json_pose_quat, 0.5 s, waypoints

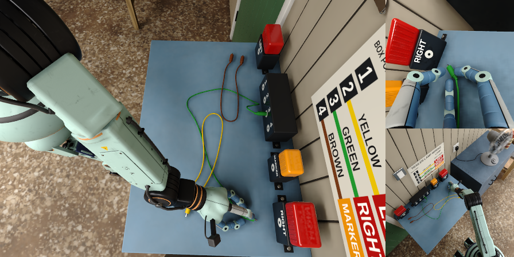R 634 -354 19, 84 -21 -50, -49 11 -86, 20, tips 0 -18 146, 16 9 146, -16 8 146. Base. Camera 492 -363 628, -1 39 -92, 100 4 0
{"arm": {"position": [0.634, -0.354, 0.019], "rotation": [0.304, -0.539, 0.679, -0.396], "gripper": 0.020, "thumb": [0.000, -0.018, 0.146], "index": [0.016, 0.009, 0.146], "middle": [-0.016, 0.008, 0.146]}, "base": [0.000, 0.000, 0.000]}

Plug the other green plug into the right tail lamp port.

{"arm": {"position": [0.631, -0.355, 0.016], "rotation": [0.302, -0.535, 0.682, -0.397], "gripper": 0.022, "index": [0.015, 0.010, 0.146], "middle": [-0.016, 0.010, 0.146]}}
